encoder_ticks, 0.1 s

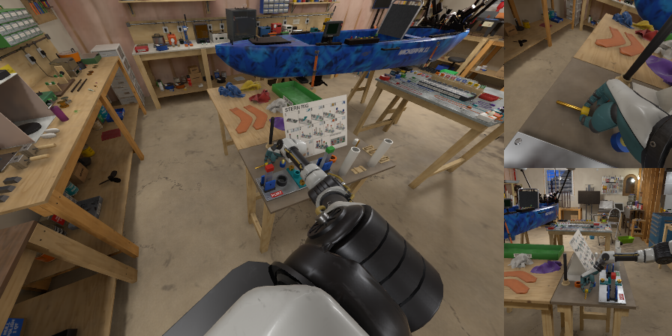R joints 18 45 59 66 -49 -2, 492 -554 875, 14 36 -92, 93 -37 0, 6, tips 15 31 124, 15 61 126, 7 44 67, -10 39 59, -21 39 53. Torso joints 444. Base. Head -41 47. Camera 52 -59 1546, 51 -45 -73, -66 -75 0
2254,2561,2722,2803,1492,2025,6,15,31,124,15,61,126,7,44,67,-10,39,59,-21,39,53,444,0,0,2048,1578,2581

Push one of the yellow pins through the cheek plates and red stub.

2243,2566,2770,2776,1466,2086,0,16,42,121,17,50,122,7,44,64,-10,41,57,-20,40,52,444,0,0,2048,1580,2581
